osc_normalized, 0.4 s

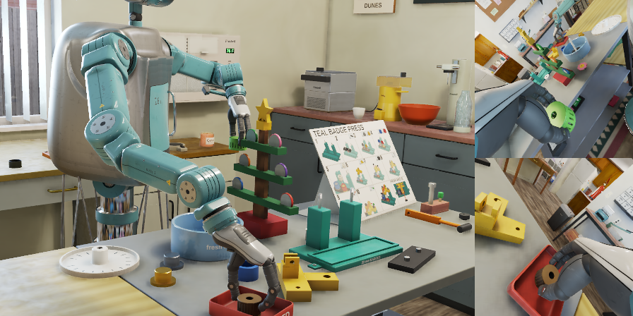R 481 -666 35, 0 0 -100, 92 -39 0, 45, tips 15 15 125, 21 75 125, 4 75 126. L 340 136 193, 0 0 -100, -53 85 0, 50, tips 15 -14 124, 21 -78 125, 4 -78 125. Base. Camera 581 -1690 488, -13 97 -19, 99 14 3

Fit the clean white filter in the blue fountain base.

[0.036, 0.221, 0.306, -0.012, 0.009, 0.204, -0.30, 0.000, -0.022, 0.000, 0.000, 0.036, 0.000, 0.000, 0.037, 0.000, 0.000, 0.000, 0.000, 0.000, 0.000, 0.000, 0.28, 0.000, 0.000, 0.000, 0.000, 0.000, 0.000, 0.000, 0.000, 0.000, 0.000, 0.000, 0.000]
